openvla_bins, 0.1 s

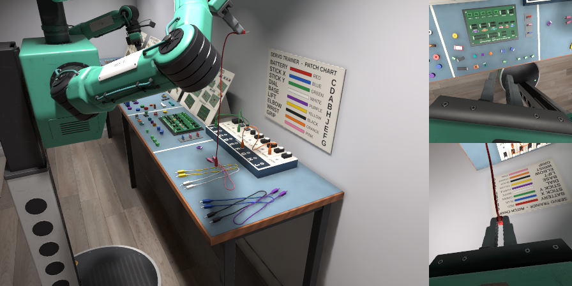R 68 -335 947, 67 53 52, -31 -43 85, 10. L -344 -398 1540, 22 92 32, 12 30 -95, 19. Base. Camera 669, 0 -90 -44

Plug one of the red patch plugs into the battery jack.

128 128 128 128 128 128 1 128 128 128 128 128 128 44 128 128 128
